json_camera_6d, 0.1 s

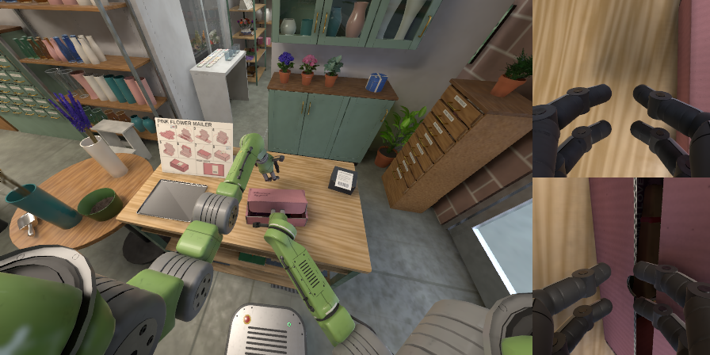R 45 184 754, 2 9 100, 4 -100 8, 18, tips 18 -16 146, 18 19 147, -18 19 147, -18 -17 147. L 38 -15 877, 37 44 82, -5 89 -46, 18, tips 19 17 147, 18 -16 146, -18 -17 146, -18 17 147. Base. Camera 769, 0 -65 -76
{"right": {"position": [0.045, 0.184, 0.754], "rotation": [-0.999, -0.037, 0.025, 0.039, -0.996, 0.084], "gripper": 0.018, "thumb": [0.018, -0.016, 0.146], "index": [0.018, 0.019, 0.147], "middle": [-0.018, 0.019, 0.147], "ring": [-0.018, -0.017, 0.147]}, "left": {"position": [0.038, -0.015, 0.877], "rotation": [0.928, -0.131, -0.349, -0.047, 0.888, -0.457], "gripper": 0.018, "thumb": [0.019, 0.017, 0.147], "index": [0.018, -0.016, 0.146], "middle": [-0.018, -0.017, 0.146], "ring": [-0.018, 0.017, 0.147]}, "base": [0.000, 0.000, 0.000]}

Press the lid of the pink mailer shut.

{"right": {"position": [0.046, 0.189, 0.757], "rotation": [-0.999, -0.034, 0.027, 0.036, -0.995, 0.097], "gripper": 0.003, "thumb": [0.018, -0.016, 0.146], "index": [0.018, 0.014, 0.146], "middle": [-0.018, 0.014, 0.146], "ring": [-0.018, -0.017, 0.147]}, "left": {"position": [0.020, -0.014, 0.831], "rotation": [0.941, -0.139, -0.309, -0.045, 0.853, -0.520], "gripper": 0.017, "thumb": [0.018, 0.016, 0.146], "index": [0.018, -0.016, 0.146], "middle": [-0.018, -0.017, 0.146], "ring": [-0.018, 0.017, 0.147]}, "base": [0.000, 0.000, 0.000]}
